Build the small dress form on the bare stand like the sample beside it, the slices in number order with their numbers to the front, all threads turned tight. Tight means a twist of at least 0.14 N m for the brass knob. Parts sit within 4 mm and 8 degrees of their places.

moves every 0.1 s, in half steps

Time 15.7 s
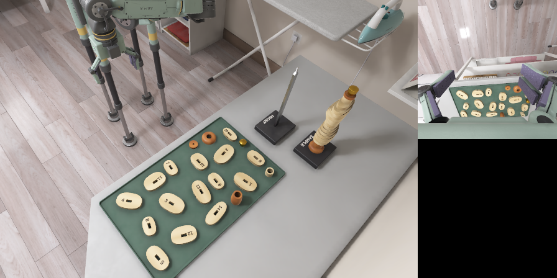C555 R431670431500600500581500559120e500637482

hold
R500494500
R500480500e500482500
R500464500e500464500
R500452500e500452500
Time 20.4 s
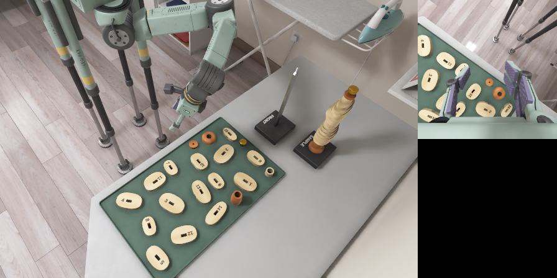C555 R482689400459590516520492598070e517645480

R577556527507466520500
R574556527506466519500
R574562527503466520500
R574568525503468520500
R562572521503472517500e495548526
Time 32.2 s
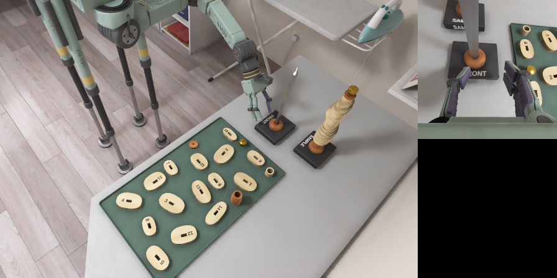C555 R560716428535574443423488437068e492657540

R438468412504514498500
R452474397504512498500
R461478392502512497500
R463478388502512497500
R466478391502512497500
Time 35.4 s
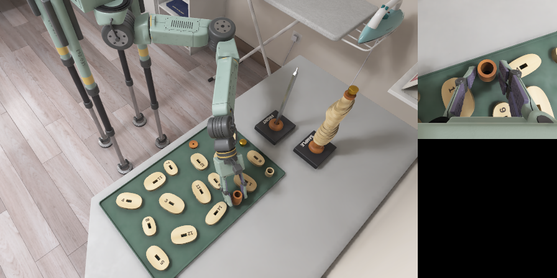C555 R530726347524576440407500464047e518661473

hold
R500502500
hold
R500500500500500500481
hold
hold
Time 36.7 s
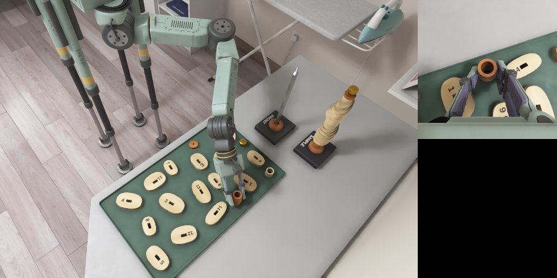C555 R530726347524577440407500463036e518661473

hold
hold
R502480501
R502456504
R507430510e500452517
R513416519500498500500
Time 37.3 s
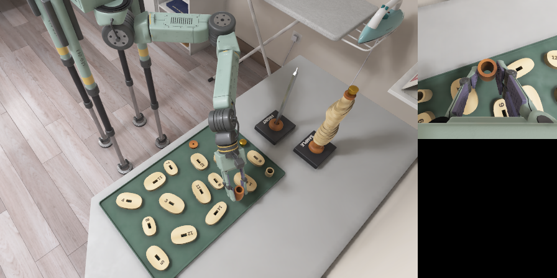C555 R531716349524576440407500463036e518656474

R519408534500496500500
R526406546500494500500
R533414557500492500500
R539420566500490500500
R541428572500490500500
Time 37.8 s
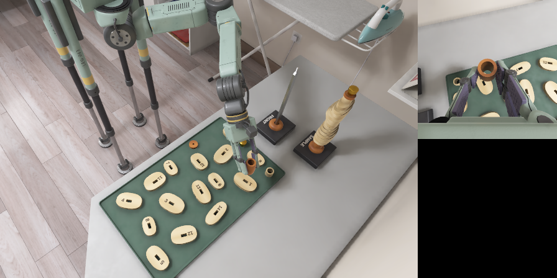C555 R539694363528576442410500457036e516643487

R544432575500490500500
R544432575502490501500
R544430575502490501500
R541428572500490500500
R541424570500488500500
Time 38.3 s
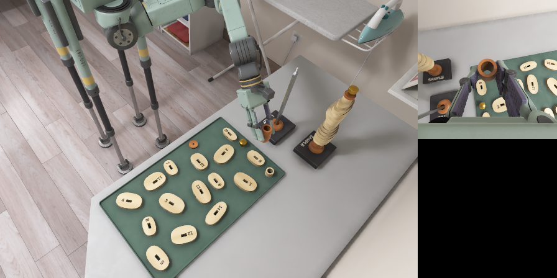C555 R550676382533576444414500449036e511636503

R540418567500486500500
R537416562500486500500
R533412557500488500500
R532410554500488500500
R536416559500488500500e484480518
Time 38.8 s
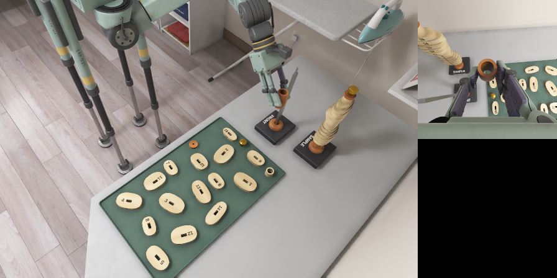C555 R559653397539576448420500440036e505627511

R541424570500488500500e491502523
R546446579500490500500e491512528
R550462587500492500500
R548480583500494500500
R543492574
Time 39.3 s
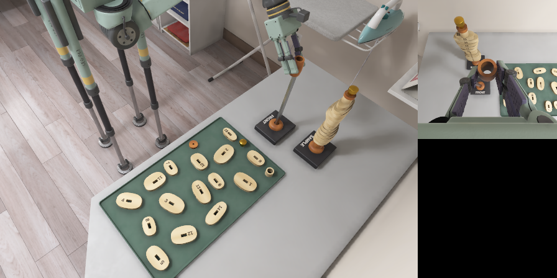C555 R570642418542576451425499434036e502628519

R534500558
R523502539
R512502524
R506502512
hold
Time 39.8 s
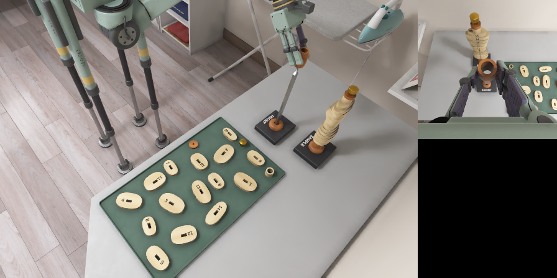C555 R575643425542576451425499434036e500631523

hold
R500500500
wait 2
R500504500
R500510500
R500518500
R500524500
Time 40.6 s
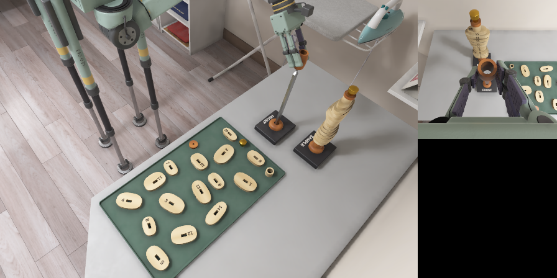C555 R575645425542576451425500434036e500632524

R500532500
R500536500
R500540500
R500540500
R500550500
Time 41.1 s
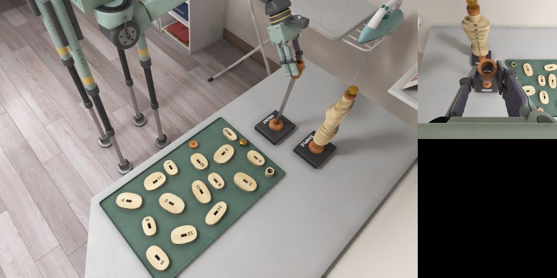C555 R575655425542576451425500434036e500636526

R500566500
R500584500
R500596500
R500608500
R500614500
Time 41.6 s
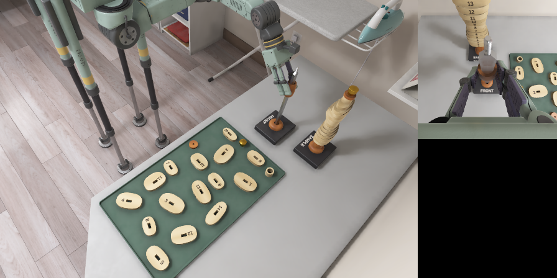C555 R575679425542576451425499434036e500647529

R500618500
R500618500
R500618500
R500616500
R497596500
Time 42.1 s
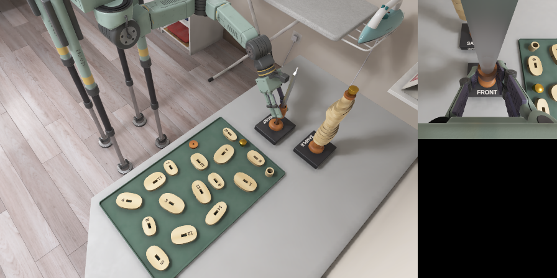C555 R575709425542576451425499434035e500662531

R499568502
R499540502
R500522500
R500512500
R500508500500500500514
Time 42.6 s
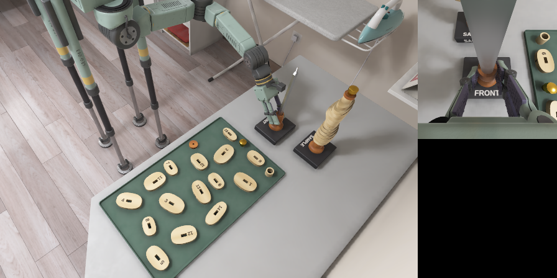C555 R575717425542576451425500434035e499668531

hold
hold
hold
hold
hold
R488494513
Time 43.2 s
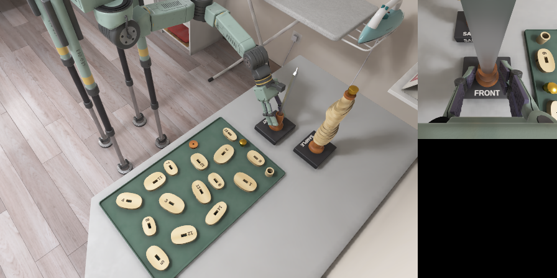C555 R575717425542576451425500434049e499668531

R471488526
R450480538
R435474534500498500500
R428474499499496502500
R428476457499494502519
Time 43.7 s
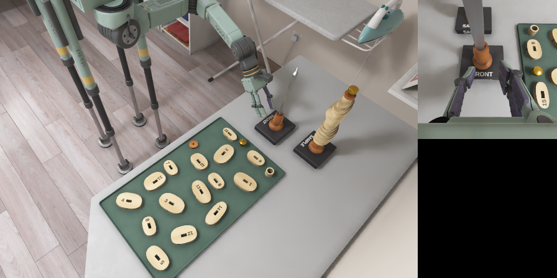C555 R562712431543576451426499433049e492666540

R441484419499494502500
R460490403499492502500
R470494393499492502500
R473496395499494502500
R473494395499494502500
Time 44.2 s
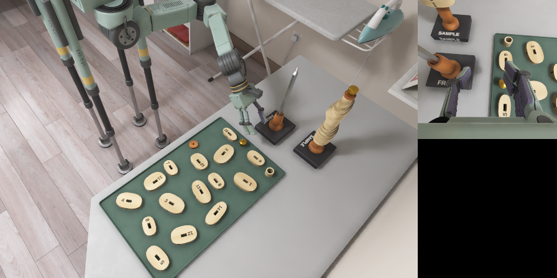C555 R551709408545576454430498428068e504665525

R472494393499494502500
R471494394499494502500e546494397
R473496395499492502500e540492392
R473498395499492502500e532498392
R472506397499494502500e524502396
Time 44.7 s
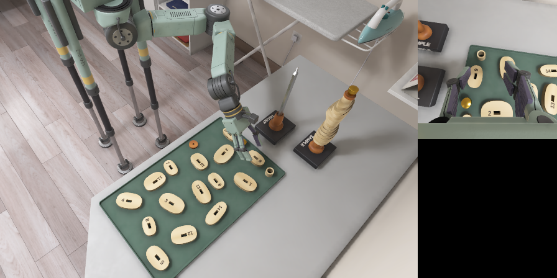C555 R544708380547577456435496424068e516664497

R475520412498496499500
R479532430498496499500
R488536456
R493534475
R499524492
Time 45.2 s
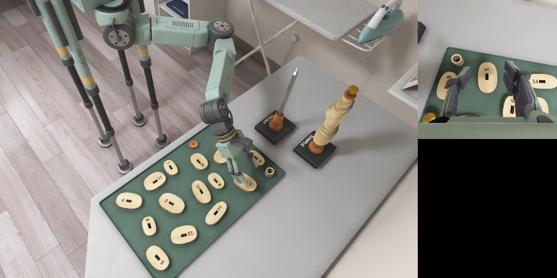C555 R539716364548577457438496422068e518668481

R498512499
R499504502
hold
hold
R499514502
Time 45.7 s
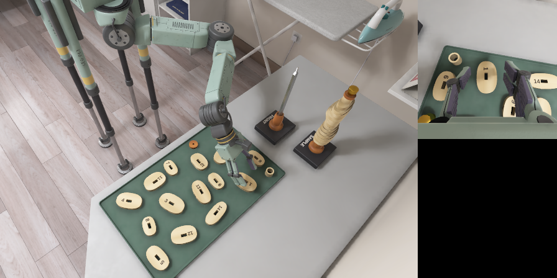C555 R539717364548576457437495422068e517669481

R497528500
R497540500
R499538502
R499532502
R499522502
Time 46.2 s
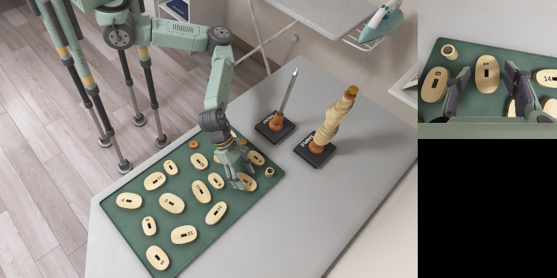C555 R539726364548576457437495422068e517674481

R500514500
hold
R500502500
R500502500502498501477
hold
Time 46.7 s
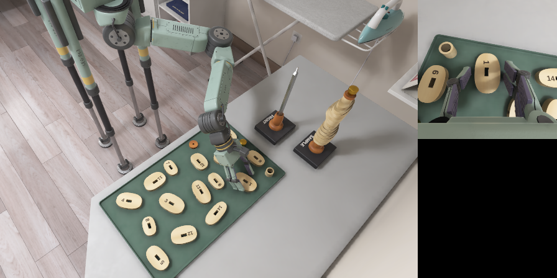C555 R539728364548577458438496422065e517675481

R500500500500500500500
hold
hold
hold
hold
hold
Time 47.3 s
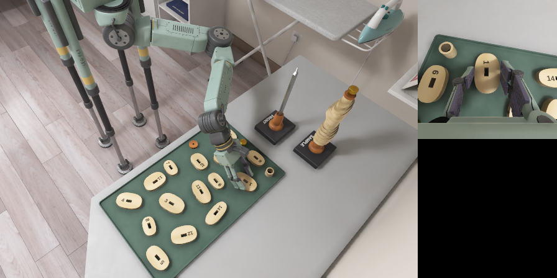C555 R539727364548577457438496422053e517675481

R502476501
R502448504500498500500
R509416512500492500500
R515398523500484500500e506442505
R526390539500472500500e505432506
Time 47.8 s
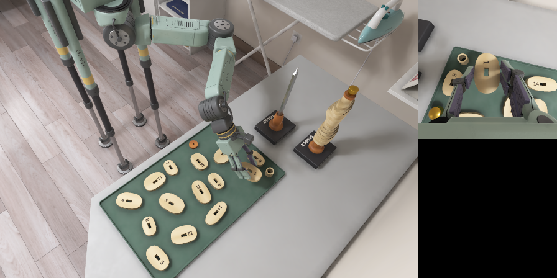C555 R541710368551576461444495417053e518667482

R535388553500462500500
R545390568500452500500
R547400574500446500500
R549400578500438500500
R547398577502436501500
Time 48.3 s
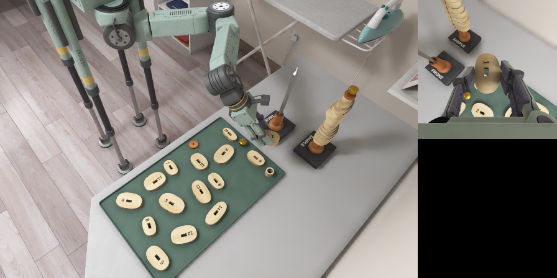C555 R552683386563577487486495401053e518652483

R542390571502432501500e487404473
R537384562500428500500e475370464
R530378550501426498500e469382447
R527376547501428498500e470412436
R535396561500436500500
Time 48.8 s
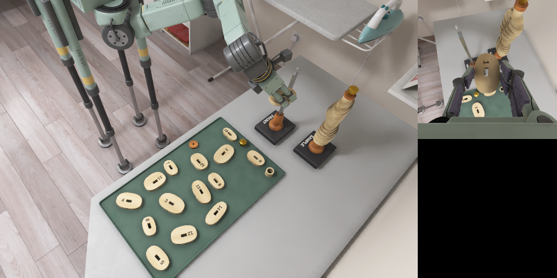C555 R561653400558577526546495411053e512626473

R548418580501446498500
R555448590501464498500
R553476584501480498500
R545496568501490498500
R532502548
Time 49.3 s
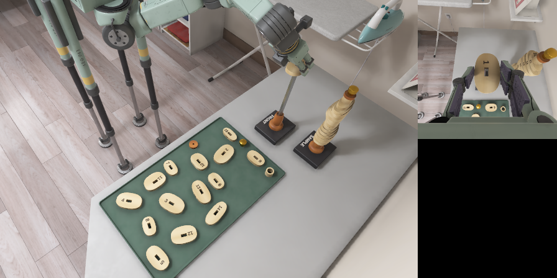C555 R573644420550577540566495425053e510621476

R517502527
R508502513
hold
hold
hold
R500506497
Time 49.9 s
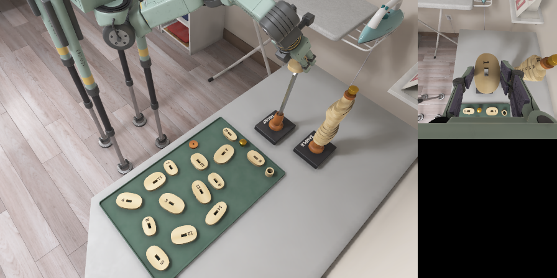C555 R575644423551577540566495425053e510621479

R500512497500498500500
R500518497
R498524499
R500532500
R500536500
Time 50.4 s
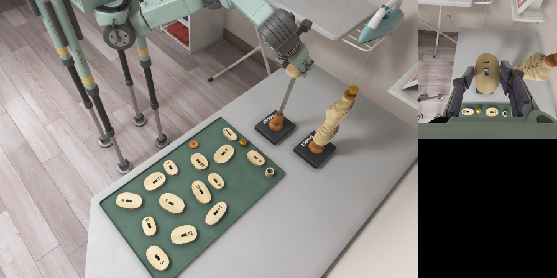C555 R574649422550577540567495426053e511623480

R500538500
R500540500
R500552500
R500566500499500502500
R500582500e504514511
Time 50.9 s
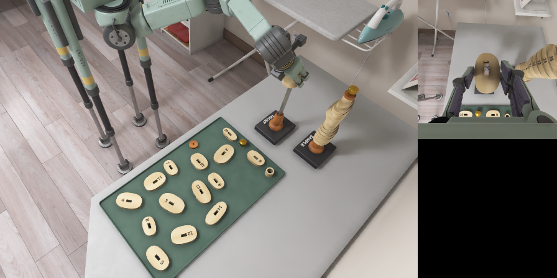C555 R574662422550577540567495426053e513629482

R500596500e504516511
R498606499
R498616499
R500618500
R500612500
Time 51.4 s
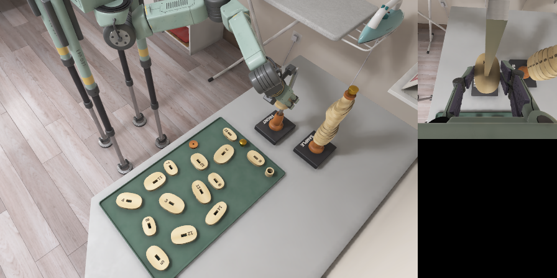C555 R575690423550577540567495426053e516638484

R498588499
R498560499
R500534500
R500518500
R500508500
